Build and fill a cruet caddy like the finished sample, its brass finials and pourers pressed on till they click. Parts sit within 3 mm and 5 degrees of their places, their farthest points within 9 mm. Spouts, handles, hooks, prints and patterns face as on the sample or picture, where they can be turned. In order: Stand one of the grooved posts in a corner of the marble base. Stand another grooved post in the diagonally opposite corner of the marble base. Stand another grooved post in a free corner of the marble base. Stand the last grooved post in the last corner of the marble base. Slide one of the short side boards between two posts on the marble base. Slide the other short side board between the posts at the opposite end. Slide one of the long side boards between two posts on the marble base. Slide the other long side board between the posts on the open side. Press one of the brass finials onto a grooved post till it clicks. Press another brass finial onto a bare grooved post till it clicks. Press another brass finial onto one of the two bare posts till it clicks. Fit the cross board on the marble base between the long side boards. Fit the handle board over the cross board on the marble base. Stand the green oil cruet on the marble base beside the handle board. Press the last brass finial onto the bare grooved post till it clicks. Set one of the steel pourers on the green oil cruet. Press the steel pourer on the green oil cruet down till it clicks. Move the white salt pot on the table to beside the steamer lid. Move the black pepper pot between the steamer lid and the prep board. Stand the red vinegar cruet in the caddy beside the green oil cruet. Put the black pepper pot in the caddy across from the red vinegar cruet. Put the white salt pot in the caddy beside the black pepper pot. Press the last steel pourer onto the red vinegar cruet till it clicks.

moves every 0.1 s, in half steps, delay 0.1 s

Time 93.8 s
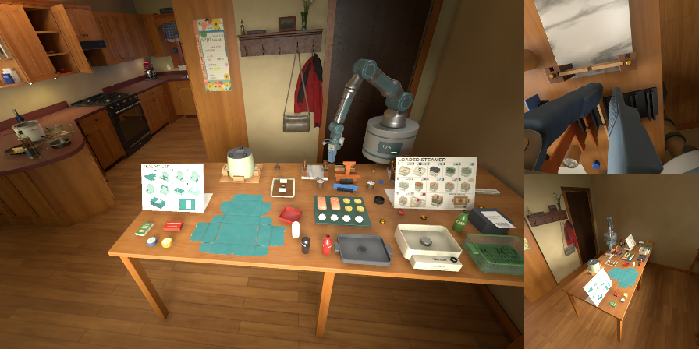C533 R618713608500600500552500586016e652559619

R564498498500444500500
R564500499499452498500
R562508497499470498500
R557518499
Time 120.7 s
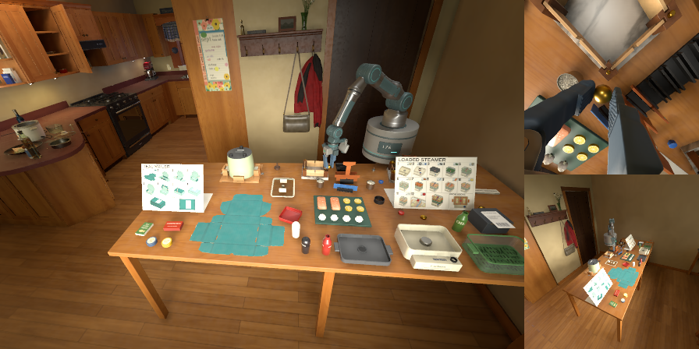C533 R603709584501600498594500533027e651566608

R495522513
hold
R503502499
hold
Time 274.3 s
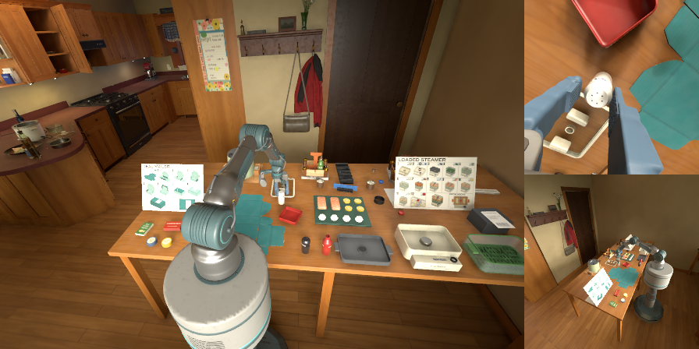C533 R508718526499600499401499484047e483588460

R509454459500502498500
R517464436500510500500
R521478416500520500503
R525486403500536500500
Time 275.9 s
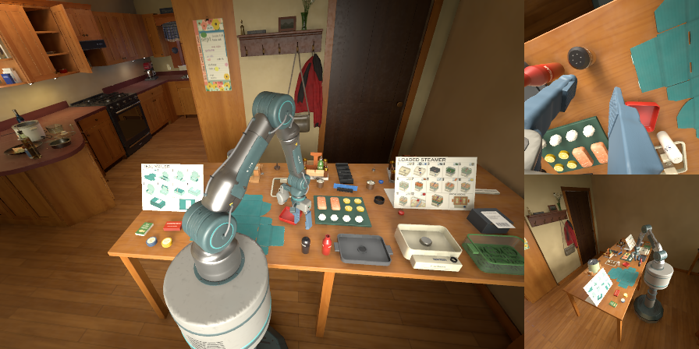C533 R529706449500600501432499573054e504553423

R515516443
R507522468
R501520488
R498512499
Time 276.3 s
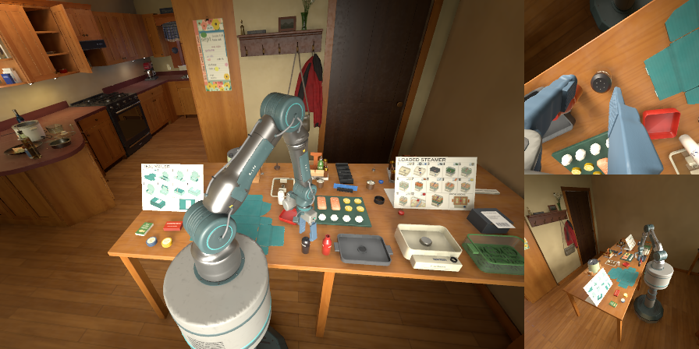C533 R533709437500600500440500580054e510555418

hold
hold
hold
R496512499
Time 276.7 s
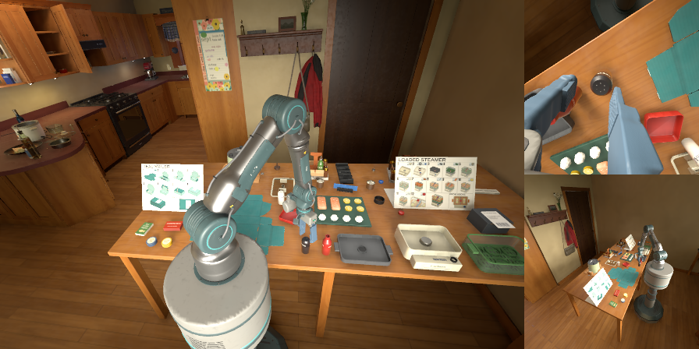C533 R533711437500600500440500580054e510555418

R494528501
R494538501
R497536500500500500494
R498528496
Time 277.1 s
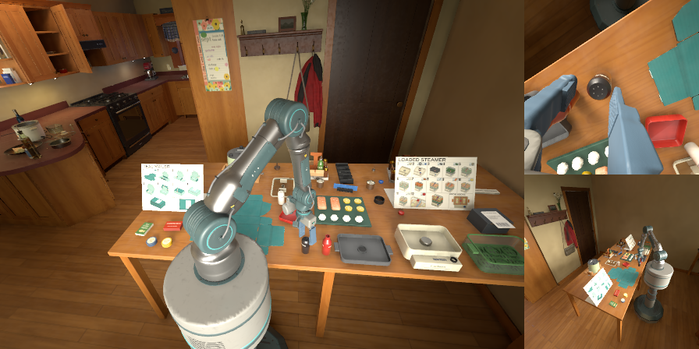C533 R532716437500600500440500580054e513559421

R499518494
R499508494
hold
hold
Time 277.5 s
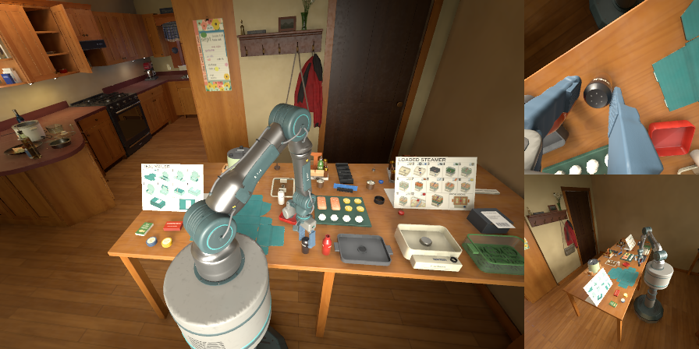C533 R532721437500600500440500580048e515563422

R498498499500500500460
R498498499500500500460
R498498499500500500490
R498498499500500500490
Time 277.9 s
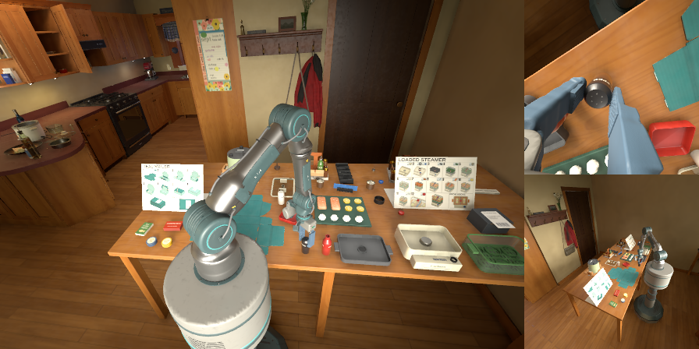C533 R533721437500600500440500580040e515563422

R498498499500500500490
hold
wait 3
R497478500
R499458504
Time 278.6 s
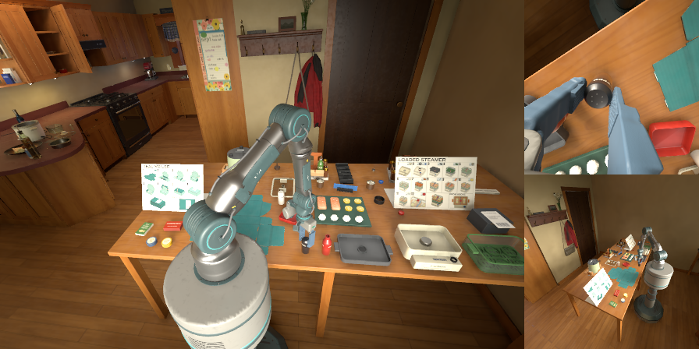C533 R533720437500600499440500580040e515563422

R500436520
R500426540
R505428571500494500500
R505442596500490500500
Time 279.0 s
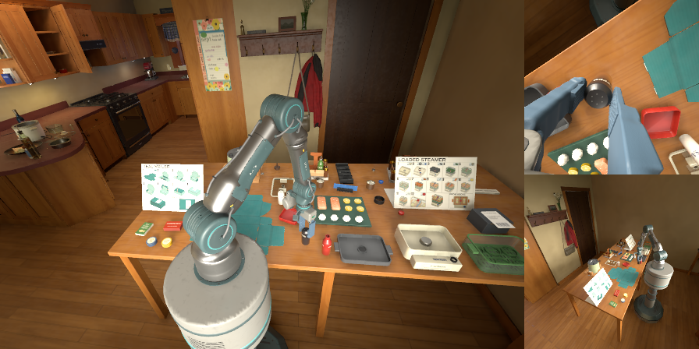C533 R533707443500600500440500580040e509555420

R506462613502486501500
R509476620502484501500
R509486620503484500500
R508492620503486500500
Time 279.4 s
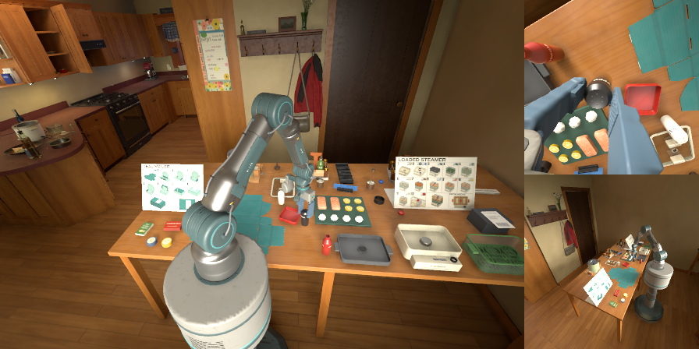C533 R535700470499600499431500572040e501557429

R508494621503486500500
R508494622501486499500
R508494622501486499500
R508496619503486500500
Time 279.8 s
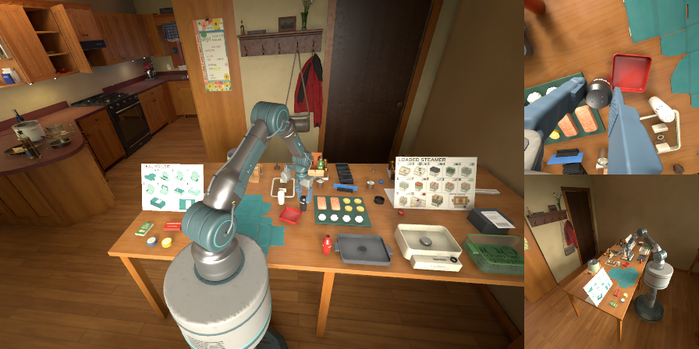C533 R537700496499600499424500565040e499567441

R509502618503486500500
R508510612503486500500
R505526592502490499500
R504542564
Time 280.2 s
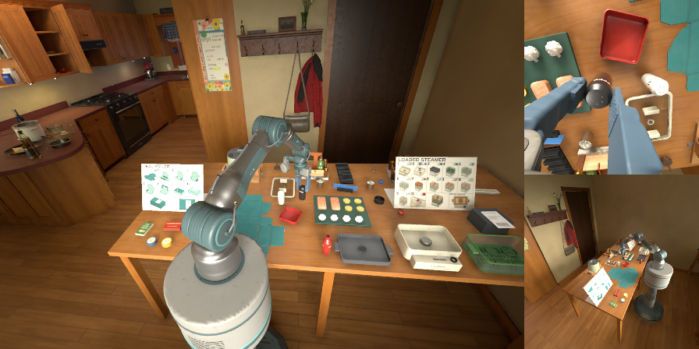C533 R539703519499600499418499557040e499585451

R503558532
R501564509
R499550498
R498530497
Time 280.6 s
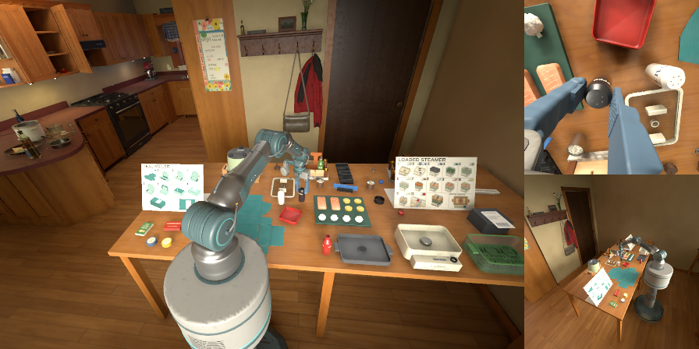C533 R540715524499600500418499557040e500598455

R498510497
R498502497
hold
hold
R498498497
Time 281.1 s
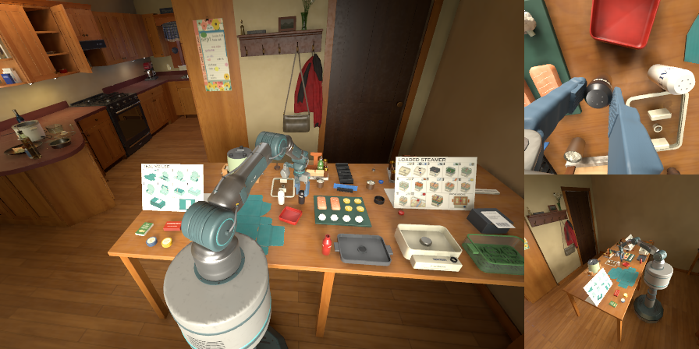C533 R540717524499600500418499557040e500599455

R498502497
R498506497
R499508498
R499508498
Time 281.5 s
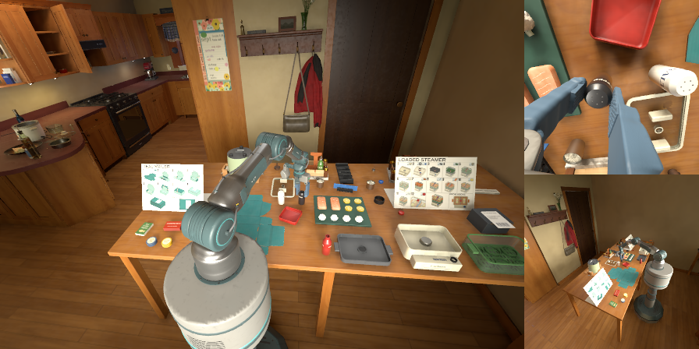C533 R540718524499600500418499557040e500600455

R498508497
R498506497
R498506497
R499506498
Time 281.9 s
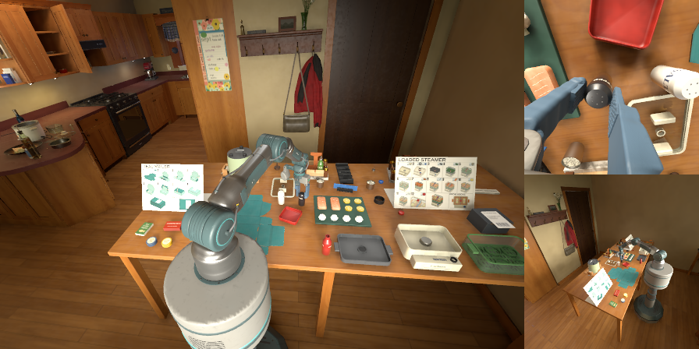C533 R540721524499600500418499557040e500601455

R498496497
hold
R499496498
hold
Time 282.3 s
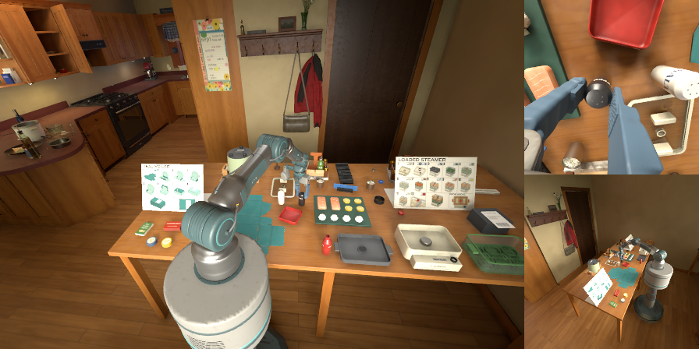C533 R540721524499600500418499557040e500602455

hold
hold
R496496498500500500510
R497496500500500500507
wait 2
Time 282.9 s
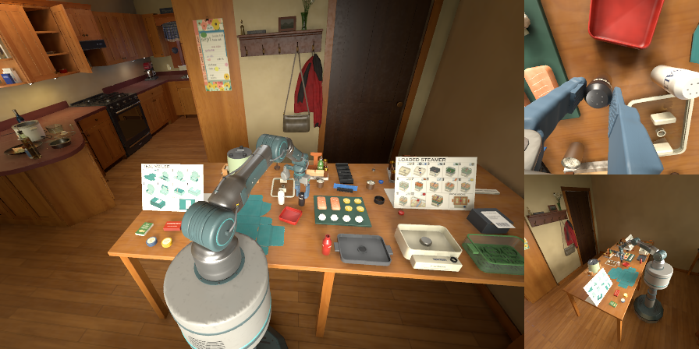C533 R540721524499600500418499557048e500602455

hold
hold
R496476498
R495456496
R499434484
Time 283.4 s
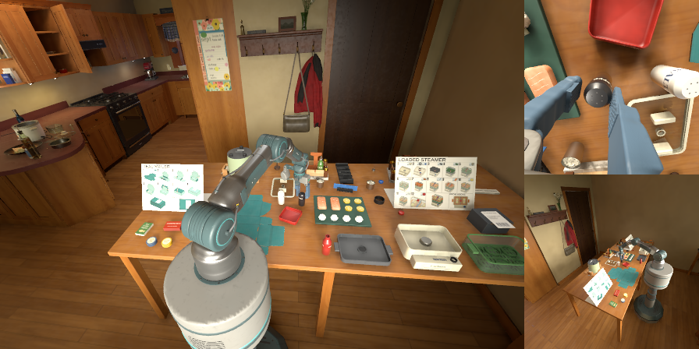C533 R540720524499600500418499557047e500601455

R504432468500504500500
R513444449500516500500
R515466432498532501500
R521480416498548501500
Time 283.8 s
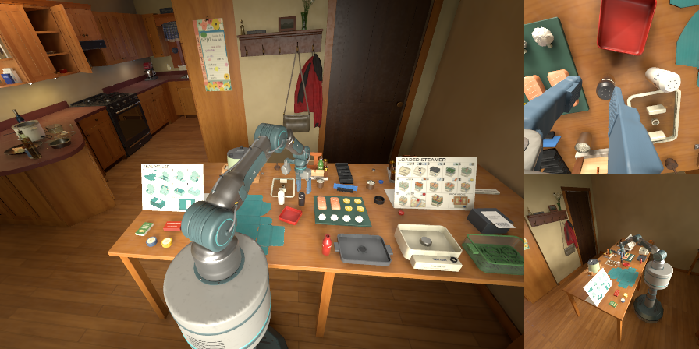C533 R542707516499600500423499563047e501584449

R523484402500558500503
R527484386500562500500
R531486376498562499500
R534486372498562499500
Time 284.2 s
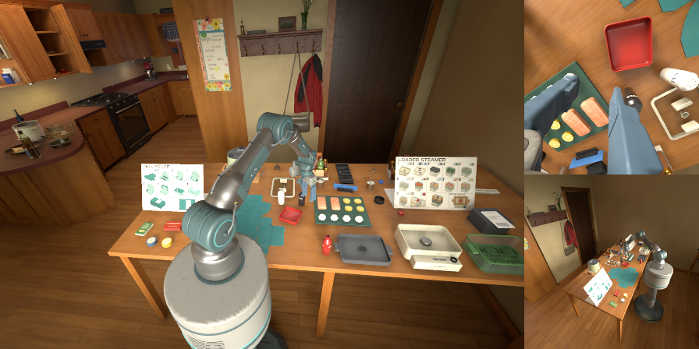C533 R546704498499600501450499587050e505574441

R531488372498562499500
R530486371498562499500
R531486371498562500503
R532486372498564500500
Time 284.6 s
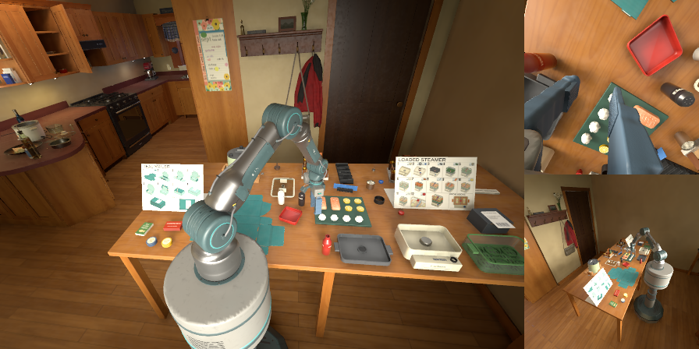C533 R554701468500600501500499600050e511561425

R531488376498564500500
R526490396498562500500
R520494415498558501500
R517504429497538499500
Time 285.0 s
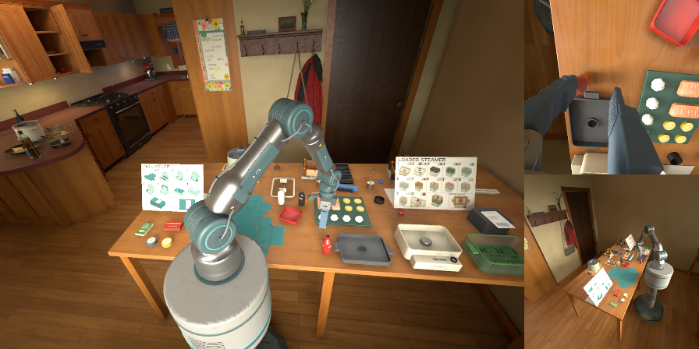C533 R560700447499600501539500592053e515557415

R516514438499516498500
R508522461
R502522484
R497514499
